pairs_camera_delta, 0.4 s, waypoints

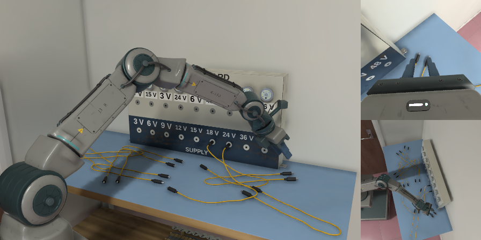R 332 105 1179, 57 66 49, 44 26 -86, 32. Base. Camera 545, -2 -96 -29

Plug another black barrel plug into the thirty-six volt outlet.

position x=+23 y=+20 z=+35 rotation rx=+0.6 ry=+5.8 rz=+0.8 | base forward=+0 left=+0 turn_left=+0.0
